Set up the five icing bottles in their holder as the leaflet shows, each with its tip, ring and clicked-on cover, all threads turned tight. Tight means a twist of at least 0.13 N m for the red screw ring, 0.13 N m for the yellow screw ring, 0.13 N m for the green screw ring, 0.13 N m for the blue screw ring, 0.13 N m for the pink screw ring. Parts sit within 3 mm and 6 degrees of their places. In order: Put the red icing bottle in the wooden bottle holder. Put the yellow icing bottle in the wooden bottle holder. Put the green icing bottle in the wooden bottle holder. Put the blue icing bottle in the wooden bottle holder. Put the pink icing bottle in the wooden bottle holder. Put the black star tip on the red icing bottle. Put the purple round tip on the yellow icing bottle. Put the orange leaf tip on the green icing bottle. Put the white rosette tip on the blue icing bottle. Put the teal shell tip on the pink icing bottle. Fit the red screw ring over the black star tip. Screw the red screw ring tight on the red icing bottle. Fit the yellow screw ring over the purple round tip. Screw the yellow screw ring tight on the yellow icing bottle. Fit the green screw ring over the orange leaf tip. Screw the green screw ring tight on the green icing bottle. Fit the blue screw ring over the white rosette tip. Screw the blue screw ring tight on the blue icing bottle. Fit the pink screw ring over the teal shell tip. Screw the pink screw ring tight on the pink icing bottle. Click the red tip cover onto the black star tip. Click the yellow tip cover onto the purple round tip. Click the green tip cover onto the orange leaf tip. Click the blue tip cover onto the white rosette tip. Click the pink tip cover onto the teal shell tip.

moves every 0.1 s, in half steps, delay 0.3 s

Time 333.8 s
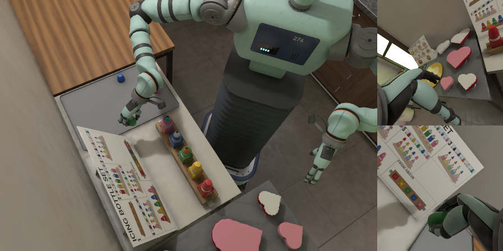C564 R464751376499600500419499442025t512520604i517558605m503559605e468701464 L614723327500600500530500595081t513510603i518411604m503410605e694660346

R593474454498468498500
R594474456498468498500
R592474456500468498500
R590474457500468500500
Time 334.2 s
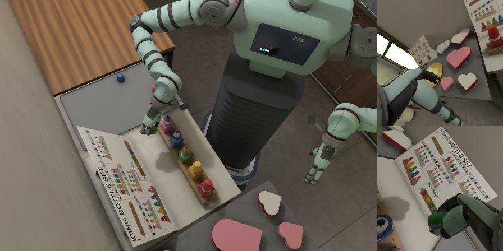C564 R484746366499600500436500423025t512520604i517558605m503559605e469707452 L614723327500600500530500595081t513510603i518411604m503410605e694660346

R580480461500472500500
R564492470500476498500
R541508481500484498500
R522522493
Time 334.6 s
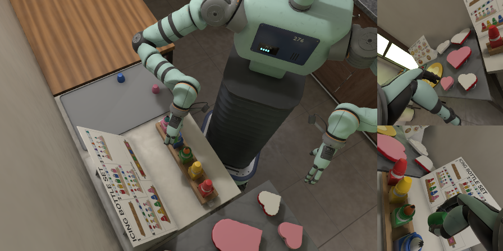C564 R505741356499600500457499410025t512520604i517558605m503559605e473712437 L614723327500600500530500595081t513510603i518411604m503410605e694660346

R510516499498498498500
R502504502
hold
R498498502500500500500
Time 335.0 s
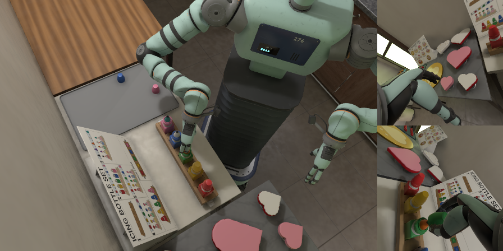C564 R515743351500600500468500405025t512520604i517558605m503559605e476716430 L614723327500600500530500595081t513510603i518411604m503410605e694660346

hold
hold
hold
R500496502
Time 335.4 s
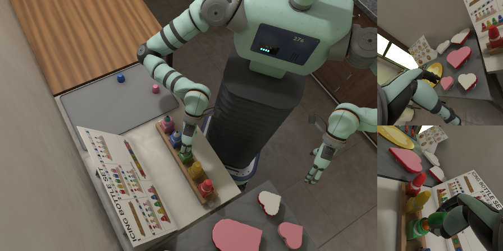C564 R515744351500600500468500405025t512520604i517558605m503559605e477716430 L614723327500600500530500595081t513510603i518411604m503410605e694660346

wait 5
R498498502
hold
hold
hold
hold
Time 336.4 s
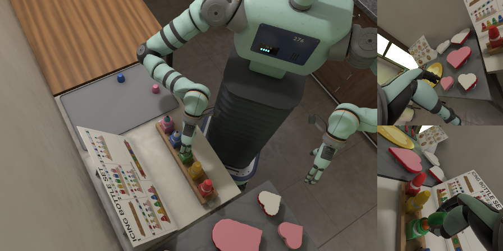C564 R515744351500600500468500405025t512520604i517558605m503559605e476716430 L614723327500600500530500595081t513510603i518411604m503410605e694660346

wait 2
R502510504
R504524504t504528490i501482494m500489496
R504524502
R502520502
R500518502
R500514502
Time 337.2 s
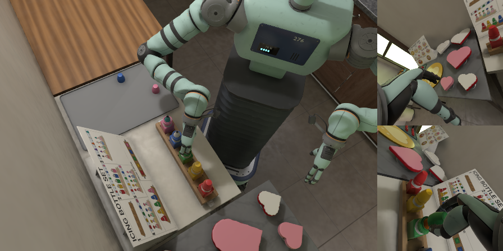C564 R515747351500600500468500405026t512520604i517558605m503559605e477717431 L614723327500600500530500595081t513510603i518411604m503410605e694660346

R500508502
R500506502
hold
hold
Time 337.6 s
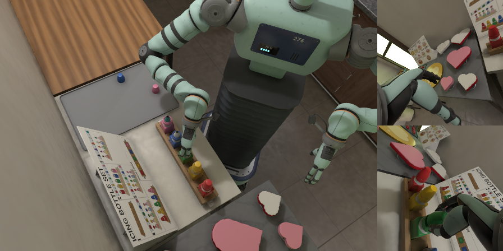C564 R515751351500600500468500405026t513520604i520558605m503559605e478719433 L614723327500600500530500595081t513510603i518411604m503410605e694660346

R500486502
R500472502
R500478502
R500490502
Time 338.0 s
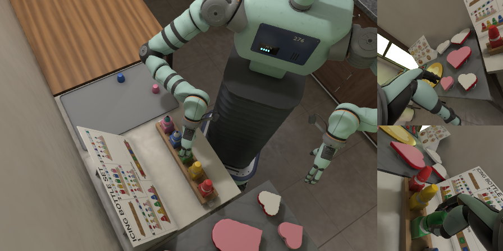C564 R515752351500600499468500405026t513519604i520558605m503559605e478719433 L615723327500600500530500595081t513510603i518411604m503410605e694660346

hold
hold
hold
hold
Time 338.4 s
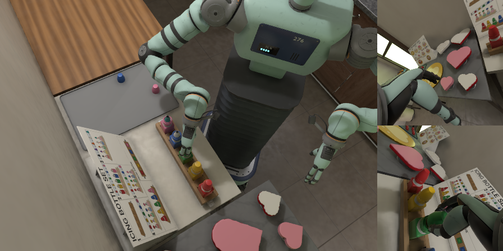C564 R515749351500600500468500405026t513519604i520558605m503559605e478718432 L614723327500600500530500595081t513510603i518411604m503410605e694660346

hold
R500502502
R498506500
R498510500
R500512502e498498500
R500510502
R500506502
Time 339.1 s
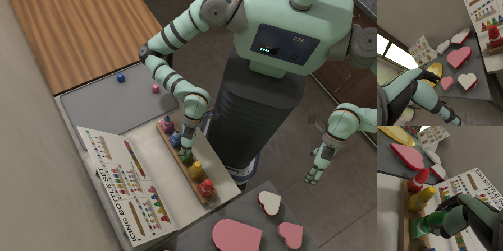C564 R515750351500600500468500405026t513519604i520558605m503559605e478718432 L614723327500600500530500595081t513510603i518411604m503410605e694660346

R500502502
Rt504529489i497482494
hold
hold
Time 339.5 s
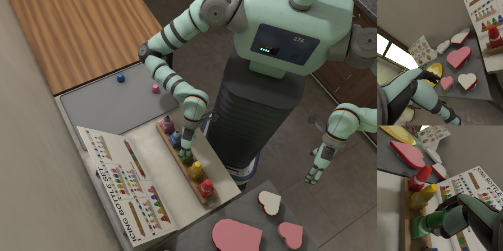C564 R515752350500600500468500405026t513519604i520558605m503559605e478718433 L614723327500600500530500595081t513510603i518411604m503410605e694660346

R500502502
R500508502
R500510502
R500512502502500500500
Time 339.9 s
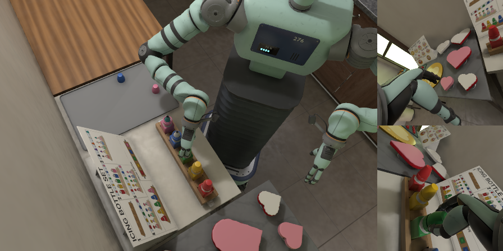C564 R515753350500600500468500405026t514519604i518558605m502558605e478718433 L614723327500600500530500595081t513510603i518411604m503410605e694660346

hold
R500508502
R500504504
R500498504
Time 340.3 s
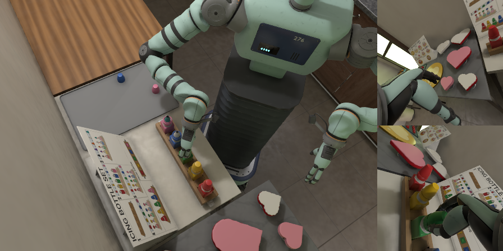C564 R515754350500600500468500405026t514519604i518558605m502558605e478718433 L615723327500600500530500595081t513510603i518411604m503410605e694660346

R500494502500500500500
R500492502t501529489m502489496
R500492504
R500492504
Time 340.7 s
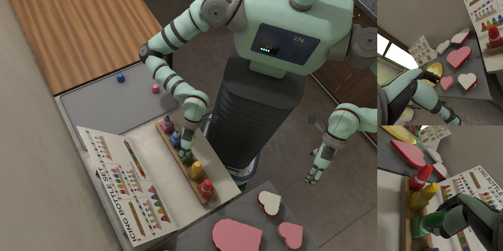C564 R515753351500600500468500405026t514519604i518558605m502558605e478718432 L615723327500600500530500595081t513510603i518411604m503410605e694660346

hold
hold
R500500500
R500504502
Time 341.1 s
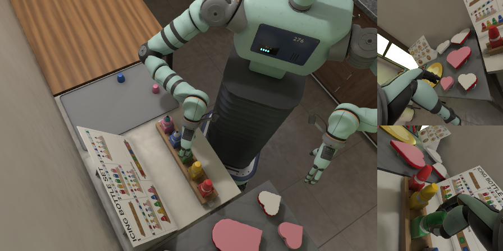C564 R515753351500600500468500405026t514519604i518558605m504559605e478718433 L614723327500600500530500595081t513510603i518411604m503410605e694660346

hold
hold
hold
Rt500515496i500490497m500494498
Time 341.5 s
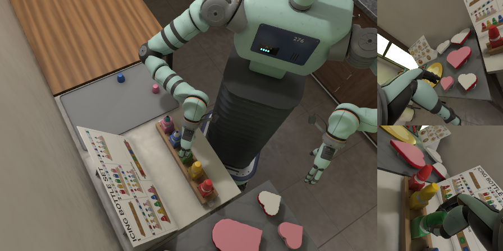C564 R515753351500600500468500405026t514519604i518558605m504559605e478718433 L614723327500600500530500595081t513510603i518411604m503410605e694660346

Rt501500500i500499500m500499500
Rt500499500i500501500m500501500
Rt500499500i500502500m500502500
Rt500499500i500502500m500502500
Rt500498500i500502500m500503500
Rt500492500i499509500m500508500
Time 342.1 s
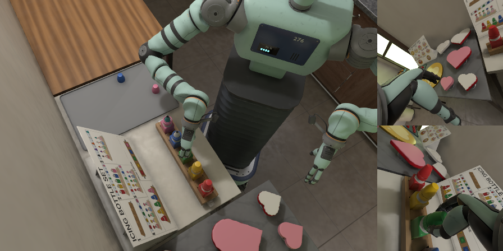C564 R515753351500600500468500405030t514517605i518559605m504560605e478718433 L614723327500600500530500595081t513510603i518411604m503410605e694660346

Rt499493500
Rt499496500i500505500m500504500
hold
R500482500i500499500
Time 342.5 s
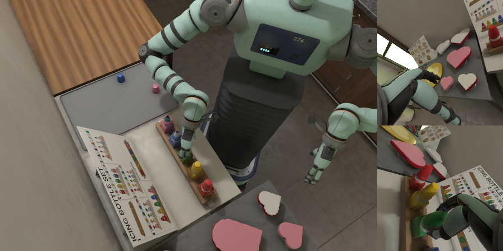C564 R515753351500600500468500405041t514512605i518566605m503566605e478718433 L614723327500600500530500595081t513510603i518411604m503410605e694660346

R500454500i500499500
R494440506
R481446517
R460464532
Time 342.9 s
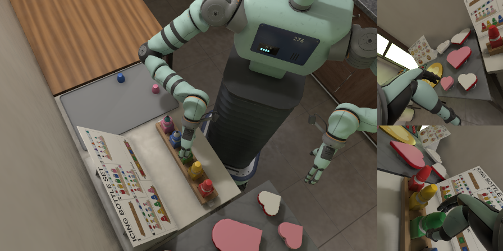C564 R515751351500600500468500405046t513510605i518569605m503568605e478718432 L614723327500600500530500595081t513510603i518411604m503410605e694660346

R439486550
R426500563
R420506569
R420508573
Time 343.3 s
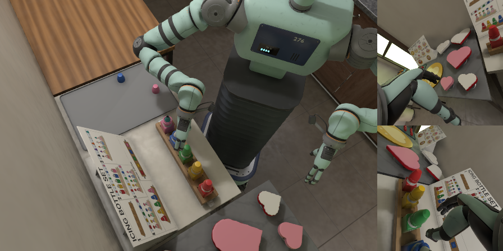C564 R508741355500600500468500405045t513510605i518568605m503568605e473713435 L615723327500600500530500595081t513510603i518411604m503410605e694660346

R422510575
R426514575
R430520574
R432524576
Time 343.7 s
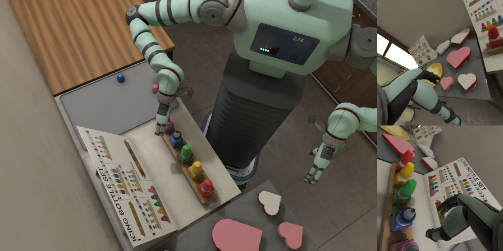C564 R491743371500600500469500405045t513510605i518568605m503568605e466699458 L614723327500600500530500595081t513510603i518411604m503410605e694660346

R435524580
R437524582
R439526584502500502500
R441526586
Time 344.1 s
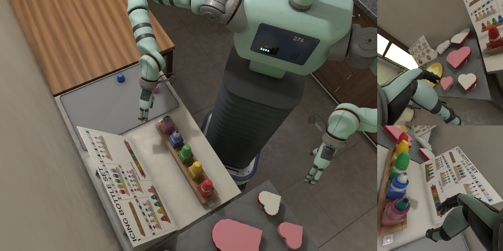C564 R475748387500600500469500405045t513510605i518568605m503568605e467682477 L614723327500600500530500595081t513510603i518411604m503410605e694660346

R443524588
R445524589
R449526589
R459522577
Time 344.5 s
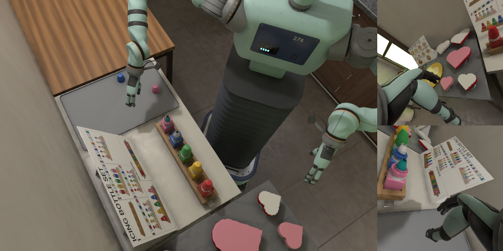C564 R461754406500600500469500405045t513510605i518568605m503568605e472670488 L614723327500600500530500595081t513510603i518411604m503410605e694660346

R473514554
R478510541e507496510
R478508537502502502500e513510519
R482506535500500502500e548562563
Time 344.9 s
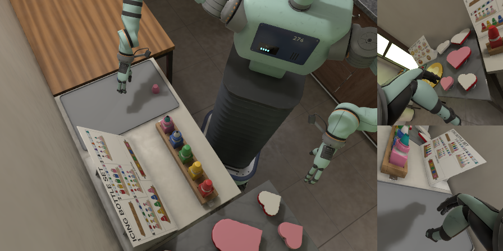C564 R451760424500600500469500405045t513510605i518568605m503568605e474661491 L614723327500600500530500595081t513510603i518411604m503410605e694660346

R483508543500498500500e563580574
R476514566e564576558
R470520574e559572543
R477526555e539558522
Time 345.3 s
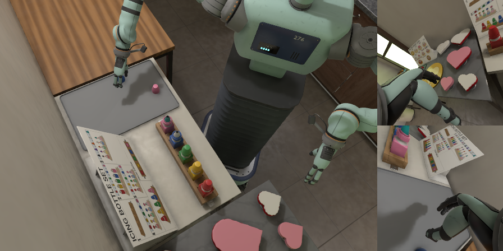C564 R446762432499600501468501405045t513510605i518568605m503568605e478666498 L614723327500600500530500595081t513510603i518411604m503410605e694660346

R486522533500500500500e520536507
R495512514e508516502
hold
hold
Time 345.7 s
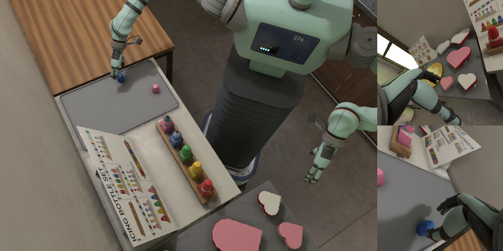C564 R441767445500600500469500405045t513510605i518568605m503568605e490682507 L614723327500600500530500595081t513510603i518411604m503410605e694660346

hold
hold
hold
R502496498
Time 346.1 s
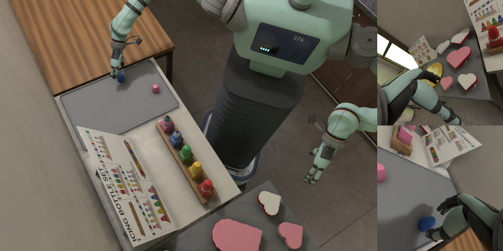C564 R440769446500600500469500405045t513510605i518568605m503568605e492684507 L614723327500600500530500595081t513510603i518411604m503410605e694660346

hold
hold
hold
hold
hold
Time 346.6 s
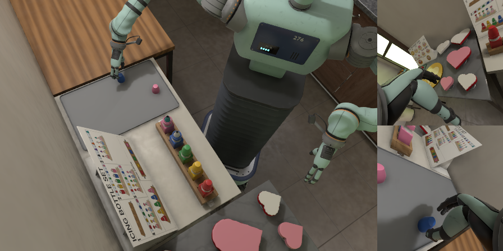C564 R440768446500600501469500405045t513510605i518568605m503568605e491684507 L614723327500600500530500595081t513510603i518411604m503410605e694660346

R502514500
R502534500
R500540500
R502538500500500500500
R502524500
R500512500500500500500
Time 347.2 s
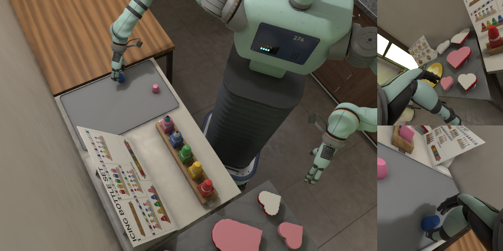C564 R440774446500600500469500405045t513510605i518568605m503568605e492687506 L614723327500600500530500595081t513510603i518411604m503410605e694660346

hold
hold
hold
Rt500506500i500494500m500494500
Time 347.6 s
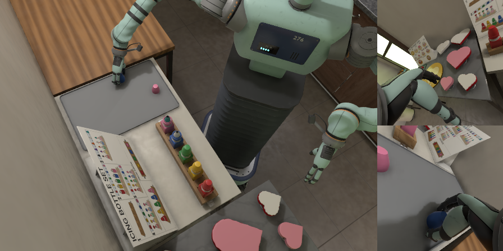C564 R440779446500600500469500405045t513510605i518568605m503568605e493693504 L614723327500600500530500595081t513510603i518411604m503410605e694660346

Rt500511500i500489500m500489500
Rt500512500i500488500m500488500
Rt500502500i500499500m500499500
Rt501510497i500494498m500498498
Rt502522493i499487496m500495497
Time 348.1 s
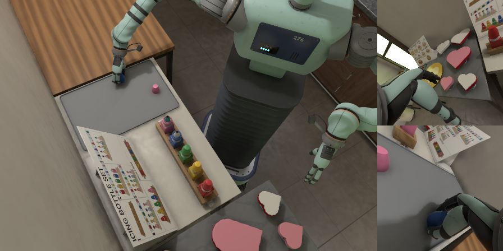C564 R440779446500600500469500405031t513517605i518561606m503561606e493694504 L614723327500600500530500595081t513510603i518411604m503410605e694660346

Rt503528490i499481494m500491497
hold
R504484498t502526491i499479494m501489497
R504458494
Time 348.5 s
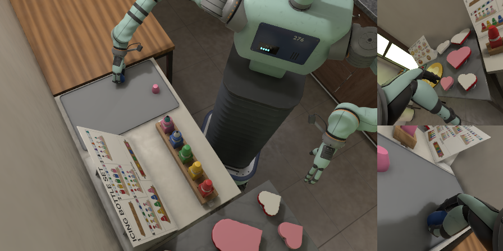C564 R440779446500600500469500405027t513520604i518560605m503560605e493694504 L614723327500600500530500595081t513510603i518411604m503410605e694660346

R509446479
R519450455e466434494
R528456434
R537462420e437422456
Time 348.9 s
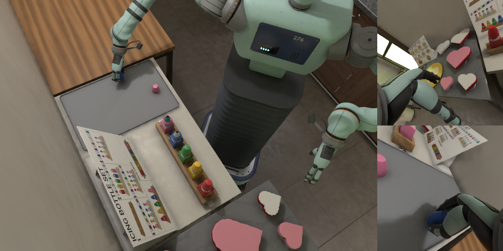C564 R440775445500600500469500405025t513520604i517559605m503558605e492690505 L614723327500600500530500595081t513510603i518411604m503410605e694660346

R545464413e460462466
R551464413e498522494
R551462417e510554501
R551460421e504552492
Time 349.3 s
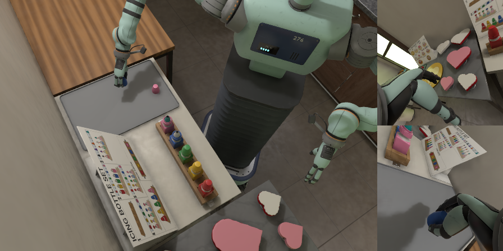C564 R447765430500600501469501405025t513520604i517558605m503558605e481673500 L614723327500600500530500595081t513510603i518411604m503410605e694660346

R555462423
R558462424
R560462426
R562462426
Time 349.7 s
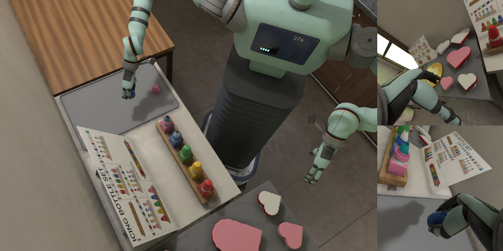C564 R459757411500600500469500405025t513520604i517558605m503558605e481682498 L614723327500600500530500595081t513510603i518411604m503410605e694660346

R566464430
R568462434
R570464436
R572466438e479544423
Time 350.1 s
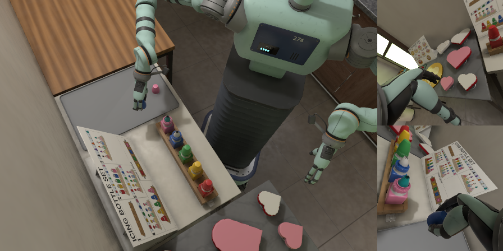C564 R472750394500600501469500405025t513520604i517558605m503558605e477690490 L614723327500600500530500595081t513510603i518411604m503410605e694660346

R576470437
R580474439t501527490m501491497
R575482447
R565490456
